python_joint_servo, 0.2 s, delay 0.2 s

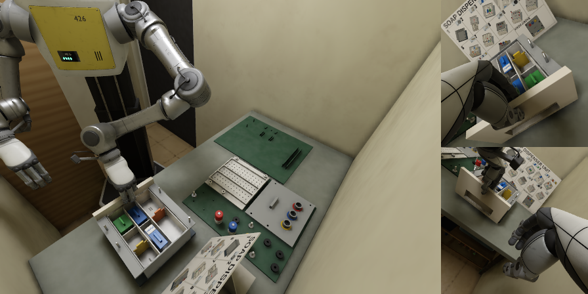R joints 9 19 -25 131 24 -86 2, 505 -123 177, 7 6 -100, 76 64 9, 33, tips 14 26 135, 25 75 135, 6 76 135, -11 76 131. L joints 63 40 -98 113 30 -91 135, 580 135 112, 1 -1 -100, -82 -57 0, 10, tips 16 -37 134, 25 -63 136, 7 -63 135, -11 -46 60. Torso joints 881. Base. Camera 1049 342 752, -71 19 -67, 20 98 6
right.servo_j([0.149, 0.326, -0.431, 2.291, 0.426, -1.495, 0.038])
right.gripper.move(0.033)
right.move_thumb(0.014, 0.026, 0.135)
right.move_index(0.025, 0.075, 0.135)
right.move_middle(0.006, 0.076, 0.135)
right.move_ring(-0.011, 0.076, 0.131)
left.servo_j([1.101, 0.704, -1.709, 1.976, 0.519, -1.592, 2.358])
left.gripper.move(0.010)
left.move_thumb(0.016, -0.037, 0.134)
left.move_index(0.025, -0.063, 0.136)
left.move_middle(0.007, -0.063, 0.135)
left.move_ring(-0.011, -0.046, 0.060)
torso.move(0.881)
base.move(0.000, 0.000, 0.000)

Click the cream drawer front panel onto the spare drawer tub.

right.servo_j([0.153, 0.326, -0.429, 2.286, 0.428, -1.495, 0.038])
right.move_thumb(0.015, 0.026, 0.135)
right.move_middle(0.006, 0.075, 0.135)
left.servo_j([1.099, 0.695, -1.728, 1.950, 0.512, -1.569, 2.366])
left.gripper.move(0.000)
left.move_thumb(0.011, -0.062, 0.124)
left.move_index(0.022, -0.046, 0.129)
left.move_middle(0.006, -0.053, 0.130)
